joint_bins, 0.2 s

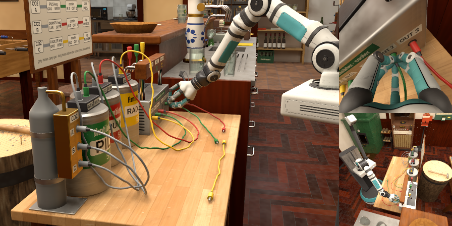R joints 12 53 92 -68 -29 -139, 799 -37 77, 72 31 -62, -56 -26 -78, 9, tips 0 -9 142, 11 -3 144, 10 10 144, -9 11 145, -11 -2 144. Torso joints 632. Base. Camera -279 1492 547, 56 -79 -27, -82 -58 0

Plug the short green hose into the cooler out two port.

129 127 133 136 124 119 9 128 128 128 128 128 128 128 128 128 128 128 128 128 128 128 128 128 128 128
